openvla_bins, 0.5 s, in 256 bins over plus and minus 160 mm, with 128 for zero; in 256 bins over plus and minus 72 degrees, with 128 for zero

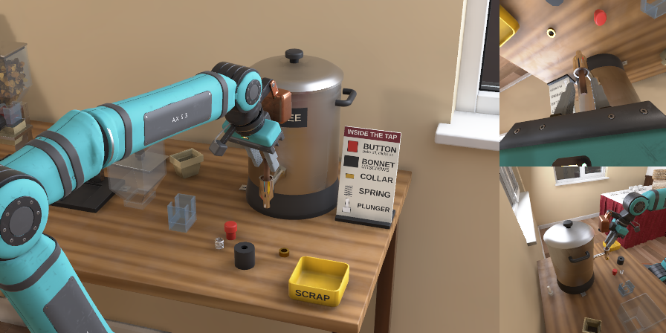R 32 -9 1647, 27 62 73, -82 -25 52, 30. Base. Camera 1731, -2 -89 -46

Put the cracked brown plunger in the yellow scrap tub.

128 128 128 128 128 128 0 128 128 128
